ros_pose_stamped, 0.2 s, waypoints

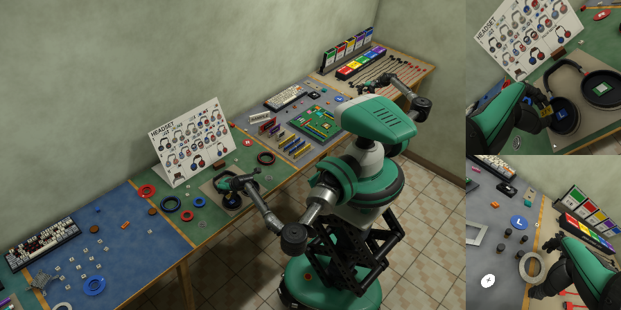R 430 -715 47, 0 0 -100, 96 -26 0, 87, tips 15 -4 124, 24 98 125, 6 98 125, -10 40 66, -22 40 59. L 417 424 70, 1 1 -100, -100 1 -1, 18, tips 15 -30 124, 24 -63 126, 6 -63 125, -10 -41 61, -21 -40 55. Base. Camera -431 1186 1426, 53 -49 -70, -68 -73 0
right_pose: {position: {x: 0.4303, y: -0.7151, z: 0.0475}, orientation: {x: -0.795, y: -0.607, z: -0.002, w: 0.000}}
right_gripper: {position: 0.0869}
right_thumb: {thumb_x: 0.0151, thumb_y: -0.0038, thumb_z: 0.1242}
right_index: {index_x: 0.0239, index_y: 0.0982, index_z: 0.1249}
right_middle: {middle_x: 0.0061, middle_y: 0.0979, middle_z: 0.1254}
right_ring: {ring_x: -0.0097, ring_y: 0.0399, ring_z: 0.0659}
right_little: {little_x: -0.0217, little_y: 0.0396, little_z: 0.0591}
left_pose: {position: {x: 0.4170, y: 0.4238, z: 0.0696}, orientation: {x: -0.703, y: 0.711, z: -0.002, w: 0.006}}
left_gripper: {position: 0.0185}
left_thumb: {thumb_x: 0.0149, thumb_y: -0.0297, thumb_z: 0.1243}
left_index: {index_x: 0.0240, index_y: -0.0630, index_z: 0.1256}
left_middle: {middle_x: 0.0061, middle_y: -0.0635, middle_z: 0.1250}
left_ring: {ring_x: -0.0097, ring_y: -0.0409, ring_z: 0.0610}
left_little: {little_x: -0.0213, little_y: -0.0402, little_z: 0.0552}
base: {forward: 0.0000, left: 0.0000, turn_left: 0.000}

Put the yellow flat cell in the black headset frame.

right_pose: {position: {x: 0.4328, y: -0.7132, z: 0.0406}, orientation: {x: -0.795, y: -0.607, z: -0.002, w: 0.002}}
right_thumb: {thumb_x: 0.0152, thumb_y: -0.0033, thumb_z: 0.1246}
right_index: {index_x: 0.0238, index_y: 0.0974, index_z: 0.1254}
right_middle: {middle_x: 0.0060, middle_y: 0.0981, middle_z: 0.1254}
right_ring: {ring_x: -0.0097, ring_y: 0.0405, ring_z: 0.0651}
right_little: {little_x: -0.0216, little_y: 0.0396, little_z: 0.0591}
left_pose: {position: {x: 0.4162, y: 0.4192, z: 0.0628}, orientation: {x: -0.704, y: 0.710, z: -0.004, w: 0.006}}
left_gripper: {position: 0.0037}
left_thumb: {thumb_x: 0.0153, thumb_y: -0.0357, thumb_z: 0.1228}
left_index: {index_x: 0.0236, index_y: -0.0600, index_z: 0.1248}
left_middle: {middle_x: 0.0060, middle_y: -0.0613, middle_z: 0.1243}
left_ring: {ring_x: -0.0098, ring_y: -0.0410, ring_z: 0.0607}
left_little: {little_x: -0.0210, little_y: -0.0402, little_z: 0.0552}
base: {forward: 0.0001, left: -0.0001, turn_left: 0.000}
